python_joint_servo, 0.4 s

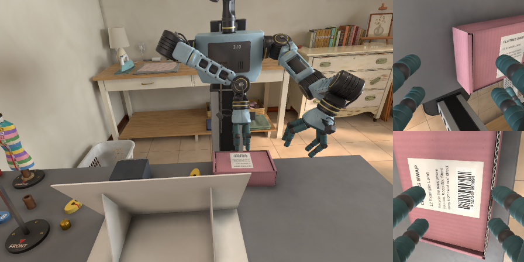R joints 107 3 -121 90 86 -59 -93, 501 36 869, 34 1 -94, -94 -3 -34, 62, tips 19 -39 131, 19 39 131, -19 40 131, -19 -40 131. L joints 56 23 -23 63 62 -107 105, 585 212 917, -2 -44 -90, -5 -90 44, 70, tips 19 43 131, 19 -43 131, -19 -43 131, -19 43 131. Torso joints 658. Base. Camera 1250 -34 1332, -88 -11 -47, -9 99 -6
right.servo_j([1.869, 0.059, -2.105, 1.577, 1.506, -1.021, -1.618])
right.gripper.move(0.062)
right.move_thumb(0.019, -0.039, 0.131)
right.move_index(0.019, 0.039, 0.131)
right.move_middle(-0.019, 0.040, 0.131)
right.move_ring(-0.019, -0.040, 0.131)
left.servo_j([0.980, 0.409, -0.398, 1.101, 1.078, -1.871, 1.827])
left.gripper.move(0.070)
left.move_thumb(0.019, 0.043, 0.131)
left.move_index(0.019, -0.043, 0.131)
left.move_middle(-0.019, -0.043, 0.131)
left.move_ring(-0.019, 0.043, 0.131)
torso.move(0.658)
base.move(0.000, 0.000, 0.000)

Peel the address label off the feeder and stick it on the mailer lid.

right.servo_j([1.808, 0.053, -2.094, 1.439, 1.554, -1.020, -1.764])
right.move_middle(-0.019, 0.039, 0.131)
left.servo_j([0.980, 0.409, -0.399, 1.099, 1.077, -1.871, 1.826])
left.move_index(0.019, -0.044, 0.131)
